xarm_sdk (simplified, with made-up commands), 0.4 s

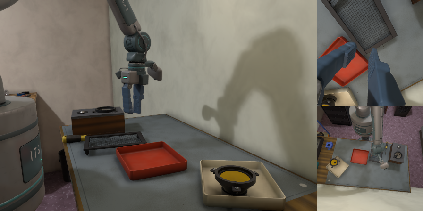R 450 276 942, -5 -1 -100, 74 67 -5, 31. Base. Camera 365 -644 1140, 18 96 -19, 98 -19 -2
arm.set_servo_cartesian([449.9, 276.0, 942.5, -177.3, -1.3, 132.2])
arm.set_gripper_position(291)
base.move(0.0, 0.0, 0.0)

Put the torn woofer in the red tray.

arm.set_servo_cartesian([395.8, 363.3, 949.3, -179.4, -3.2, 160.0])
base.move(0.0, 0.1, 0.0)
